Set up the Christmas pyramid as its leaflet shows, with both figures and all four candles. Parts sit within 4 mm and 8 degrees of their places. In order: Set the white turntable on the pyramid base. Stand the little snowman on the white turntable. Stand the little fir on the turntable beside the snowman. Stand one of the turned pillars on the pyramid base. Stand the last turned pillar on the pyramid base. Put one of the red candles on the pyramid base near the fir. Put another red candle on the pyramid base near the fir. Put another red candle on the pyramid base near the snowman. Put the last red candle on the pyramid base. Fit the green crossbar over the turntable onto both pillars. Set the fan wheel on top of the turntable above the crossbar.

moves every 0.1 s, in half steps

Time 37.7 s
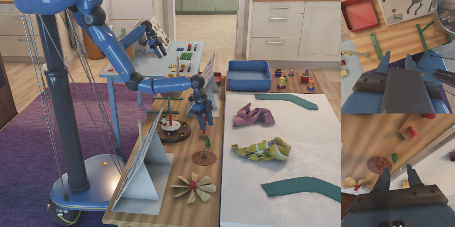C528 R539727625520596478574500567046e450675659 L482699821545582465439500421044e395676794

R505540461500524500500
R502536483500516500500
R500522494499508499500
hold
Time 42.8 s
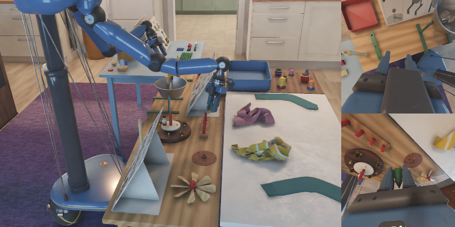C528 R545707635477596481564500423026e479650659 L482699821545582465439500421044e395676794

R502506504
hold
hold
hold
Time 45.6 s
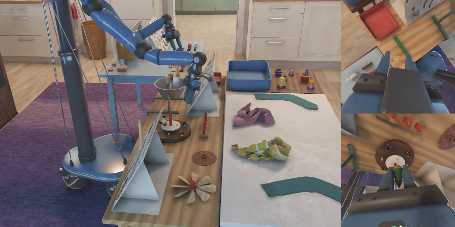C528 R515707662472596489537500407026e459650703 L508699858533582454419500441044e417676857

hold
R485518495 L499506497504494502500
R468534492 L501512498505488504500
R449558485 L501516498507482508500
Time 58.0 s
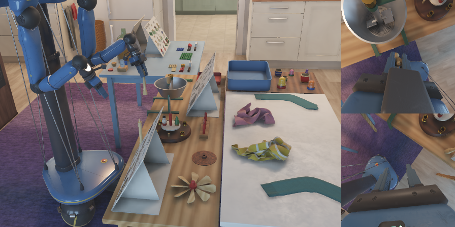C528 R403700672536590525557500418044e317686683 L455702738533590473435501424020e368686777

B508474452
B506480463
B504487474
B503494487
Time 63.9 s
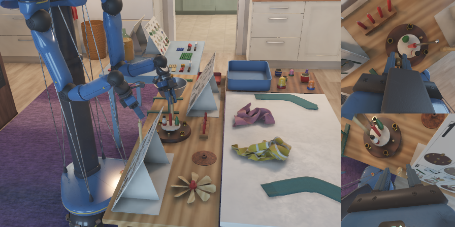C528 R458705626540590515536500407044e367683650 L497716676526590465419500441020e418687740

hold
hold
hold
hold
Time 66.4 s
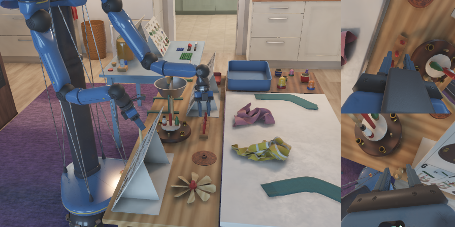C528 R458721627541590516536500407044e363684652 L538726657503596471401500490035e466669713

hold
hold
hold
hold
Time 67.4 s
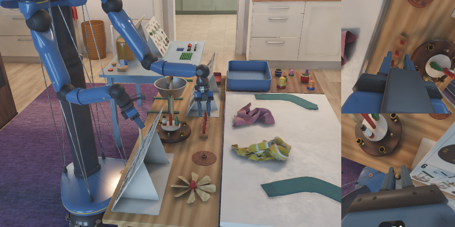C528 R458720627541590517537500407019e364684651 L538726657503596471401500490035e466669713

R533468517500482500500
R557464530500474500500
R573466535500470500500 L503502501
R576470536500468500500
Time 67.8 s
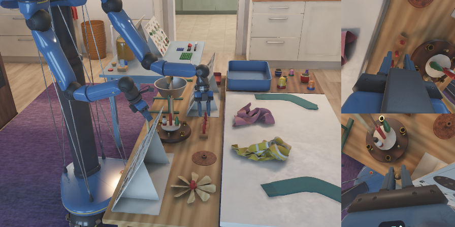C528 R469713633537590523553500415019e376680648 L538726657503596471401500490035e466669713

R574472537500468500500
R573474535500470500500
R567478531500472500500
R556484528500476500500
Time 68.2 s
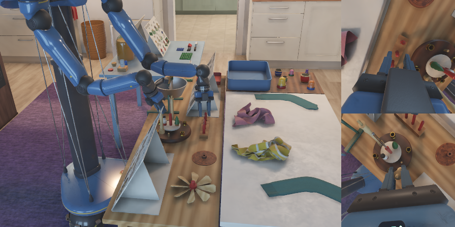C528 R485707640530590531571501430019e393672645 L538726657503596471401500490035e466669713

R542498522502482499500
R527510513501488497500
R513510507499494498500
hold
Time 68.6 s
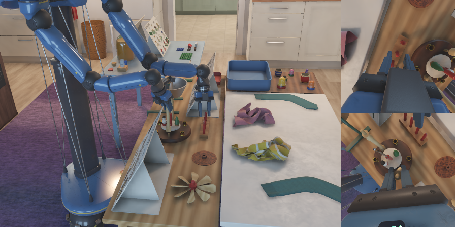C528 R492708644527590534578501437019e400667645 L538726657503596471401500490035e466669713

hold
hold
hold
R500504500
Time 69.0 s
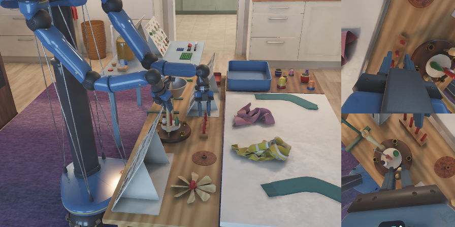C528 R492707644527590534578500437019e400667645 L538726657503596471401500490035e466669713

R500508500
R500512500
R498514501
R498514501
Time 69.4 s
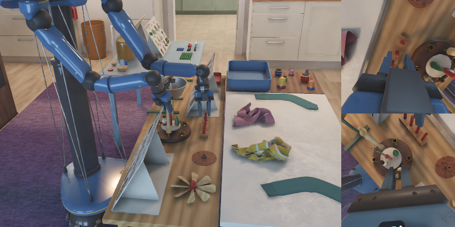C528 R492710644527590534578500437019e399667645 L538726657503596471401500490035e466669713

R498512501
R500512500
R500514500
R500512500
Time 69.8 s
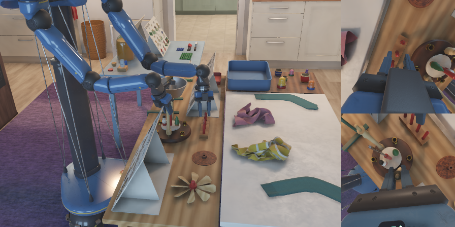C528 R492712644527590534578500437019e399667645 L538726657503596471401500490035e466669713

R498512501
R500514500
R500514500
R500512500
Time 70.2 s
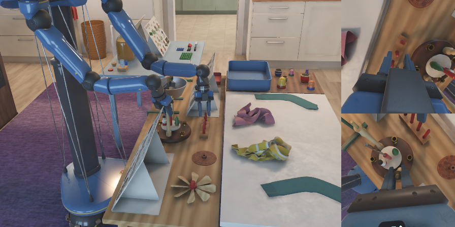C528 R492715644527590534578500437019e399667645 L538726657503596471401500490035e466669713

R500512500
R500512500
R500508500
hold
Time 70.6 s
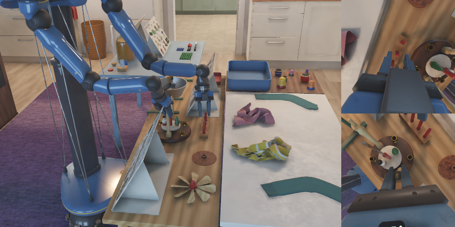C528 R492716644527590534578500437019e399667645 L538726657503596471401500490035e466669713

hold
R500506500500500500516
hold
hold
hold
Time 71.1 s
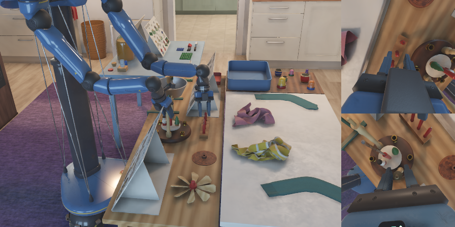C528 R492716644527590534578500437035e399668645 L538726657503596471401500490035e466669713

hold
R500500500
R500496500 L500506500
R500478500 L499524498
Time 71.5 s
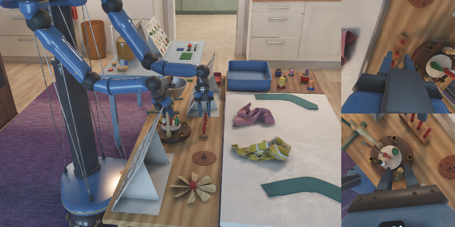C528 R492715644527590534578500437035e399668645 L538727657503596471401500489035e466669713

R502456499 L499544498498500501500
R501434497 L500560500
R502420490 L502562499
R508426467 L500548500
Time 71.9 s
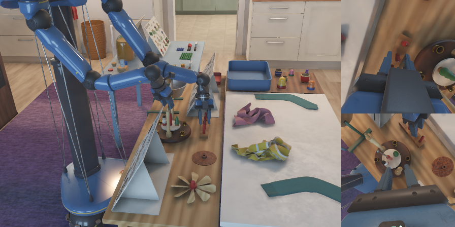C528 R492700642527590534578500437035e400666645 L538739657503596470401499490035e468667712

R513438445 L500530500
R512450438
R512460443
R511472454 L500502500
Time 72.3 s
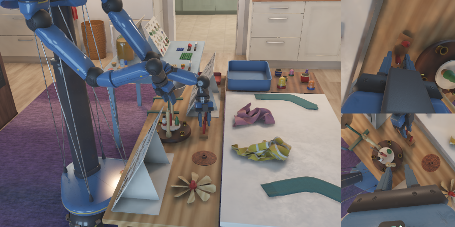C528 R495689629527590534578500437035e406659638 L538742657503595470401500490035e469667712

R507480470
R504490485
R500498496
hold
hold
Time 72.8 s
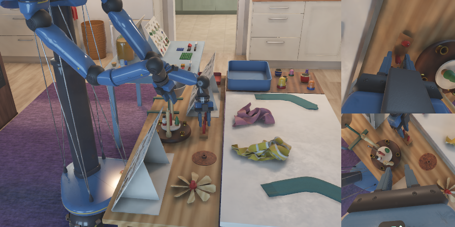C528 R496687626527590534578500437035e408656635 L538742657503595470401500490035e469667712

L500502500500500500474
hold
hold
hold
hold
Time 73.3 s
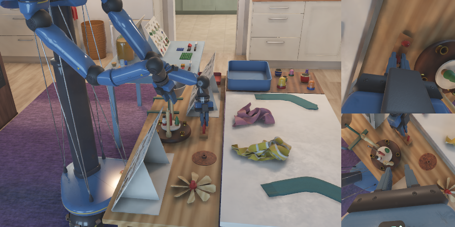C528 R496687626527590534578500437035e408656635 L538742657503595470401500490014e469667712

hold
L500498500
L499480498
L491462496500502500500
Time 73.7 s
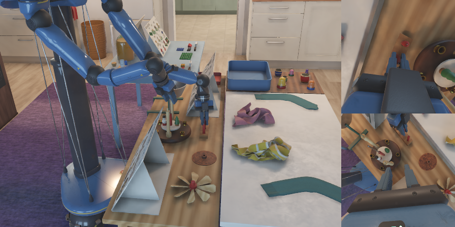C528 R496687626527590534578500437035e408656635 L538738657503595470401500490013e468667712

L460452482500510500500
L428452469500518500500
L409464461500522500500
L405476458500522500500
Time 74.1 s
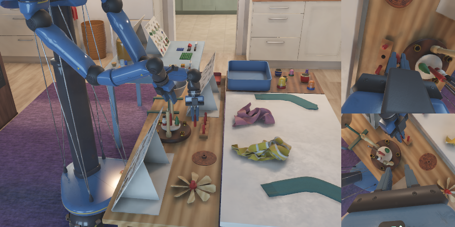C528 R496687626527590534578500437035e408656635 L522729650500596470400501503013e458673713

L413484461501520502500
L428492467499518503500
L450506476498514501500
L468516485498508501500
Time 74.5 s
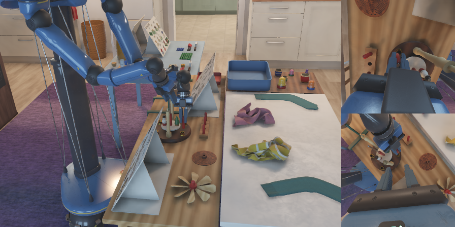C528 R496687626527590534578500437035e408656635 L509728643496595470401500514013e451677712

L483512493500504500500
hold
hold
hold
L503504501
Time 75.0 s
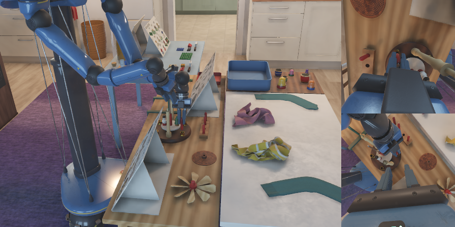C528 R496687626527590534578500437035e408656635 L507729643496596471401500515013e450677712

L503510501
L503512501
L503512501498500501500
L503512501
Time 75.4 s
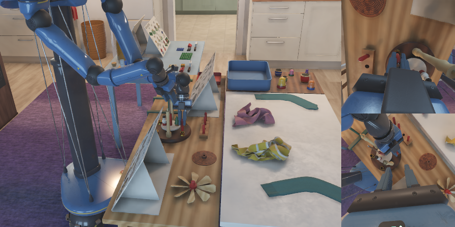C528 R496687626527590534578500437035e408656635 L508731643495595470401500515013e450677713

L501512502
L501512502
L501514502
L501514502
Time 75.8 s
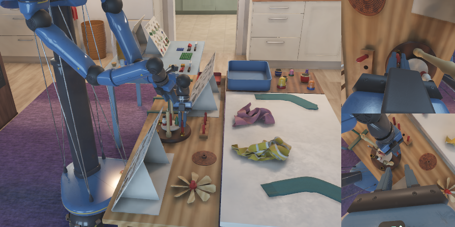C528 R496687626527590534578500437035e408656635 L508733643495595470401500515013e450677713

L500514500
L501516502
L502518504
L503498501
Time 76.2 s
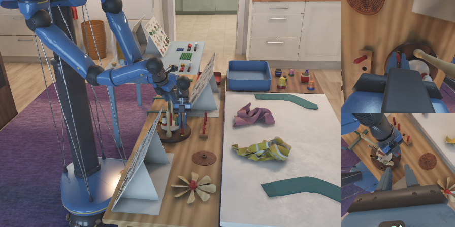C528 R496687626527590534578500437035e408656635 L508736643495595469401500515013e450677713

hold
hold
hold
hold
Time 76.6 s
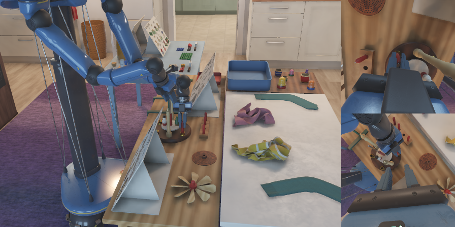C528 R496687626527590534578500437035e408656635 L508734643495595470401500515013e450677713

hold
L499490503
L499478503
L500476500
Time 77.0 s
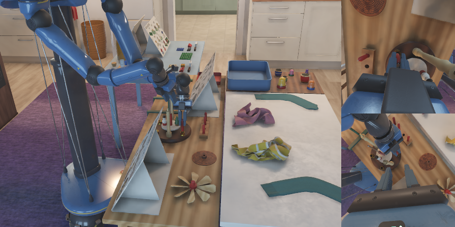C528 R496687626527590534578500437035e408656635 L508731644495595470401500515013e450677713

L500482500
L500490500
hold
hold
hold
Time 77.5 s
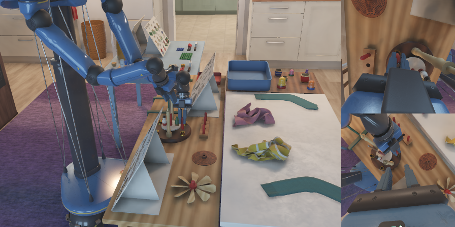C528 R496687626527590534578500437035e408656635 L508729643495595470401500515013e450677713

L500504500
L500510500
L499512498502500499500
L499514498
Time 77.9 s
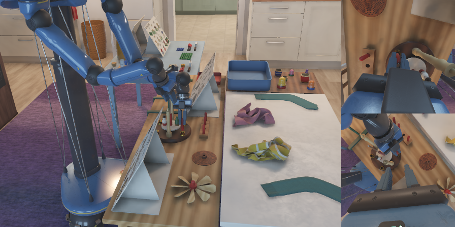C528 R496687626527590534578500437035e408656635 L508730643496596471401500515013e450677713

L499514498
L500512500
L498512501
L498514501
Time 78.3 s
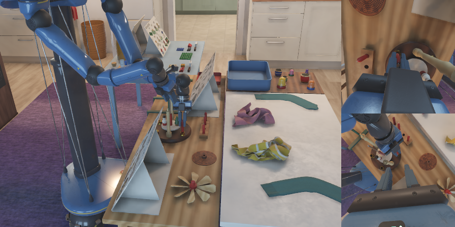C528 R496687626527590534578500437035e408656635 L508733643495596471401500515013e450677712

L500514500
L500512500
L500512500
L500514500
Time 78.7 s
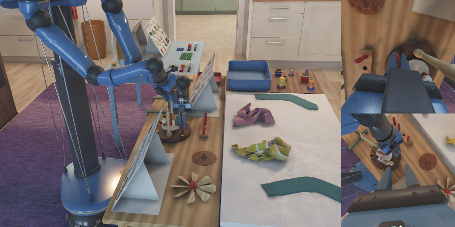C528 R496687626527590534578500437035e408656635 L508735643495595471401500515013e450677712

L500514500
L500512500
L500510500
hold
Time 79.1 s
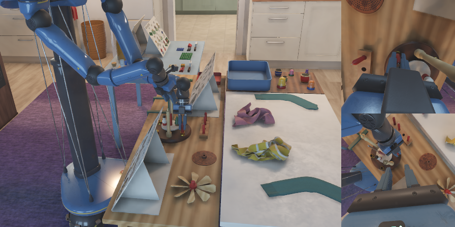C528 R496687626527590534578500437035e408656635 L508737643495595471401500515013e450677712

hold
hold
L500504500500500500521
hold
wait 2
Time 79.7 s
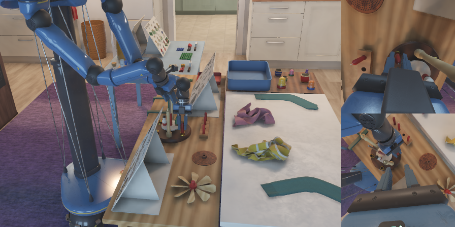C528 R496687626527590534578500437035e408656635 L508738643495596471401500515029e450677712

hold
hold
L500500500
L500482500
L500460500
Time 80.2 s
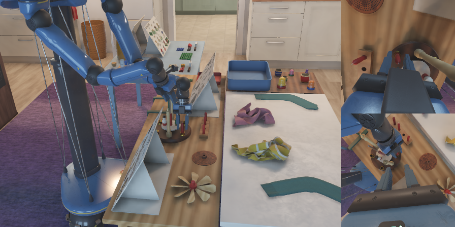C528 R496687626527590534578500437035e408656635 L508736643496596471401500515034e450677712

L507442501500494500500
L519434502500486500500
L541454502500478500500
L563486505500470500500
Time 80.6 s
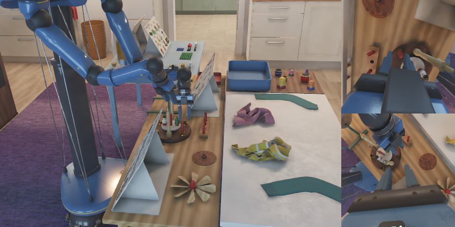C528 R496687626527590534578500437035e408656635 L513723643499595470400500505034e452676712

L572506506500464500500
L574512505500462500500
L568514506500466500500
L561512505500470500500
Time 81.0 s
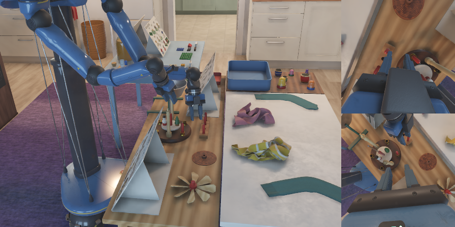C528 R496687626527590534578500437035e408656635 L528725645506596471402500479034e460671709

L549510505499474498500
L535506503499480498500
L520504504500488500500
hold
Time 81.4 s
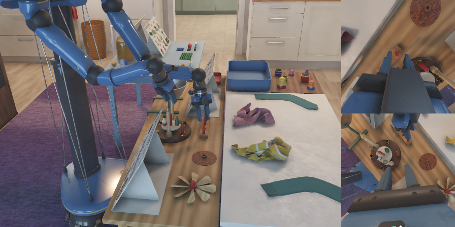C528 R496687626527590534578500437035e408656635 L537726646510595472407500464034e465668708

hold
L500502500
hold
L500508500
L499526498
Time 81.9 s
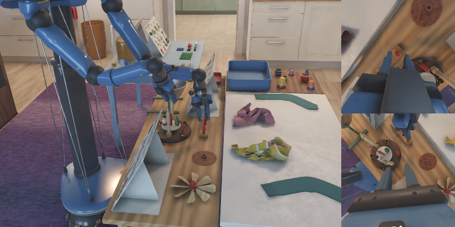C528 R496687626527590534578500437035e408656635 L537728646511595472407500464034e465668708

L499544498501500497500
L499558498
L500562500
L500546500
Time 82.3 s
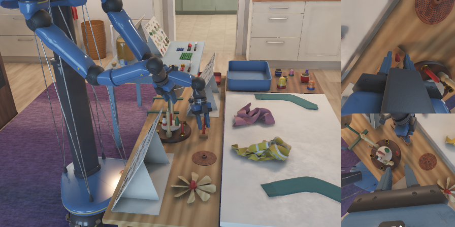C528 R496687626527590534578500437035e408656635 L537740646511596473407501464034e466667706

L500528500500500500500
L500512500
hold
hold
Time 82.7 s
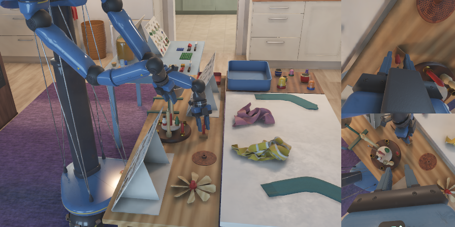C528 R496687626527590534578500437035e408656635 L537742646511595473407501464034e467666706

hold
L500504500500500500474
hold
hold
hold
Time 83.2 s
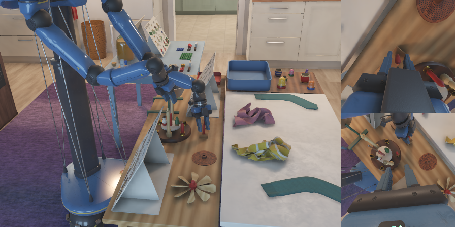C528 R496687626527590534578500437035e408656635 L536742646511596473407501464027e466666706

hold
hold
L500496500
L500478500
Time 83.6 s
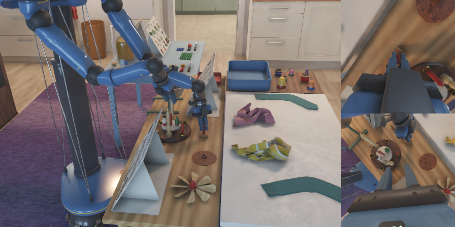C528 R496687626527590534578500437035e408656635 L537741646511595473407501464013e466666706

L496464504500504500500
L478458522500518500500
L458460541501530502500
L446468554501534502500
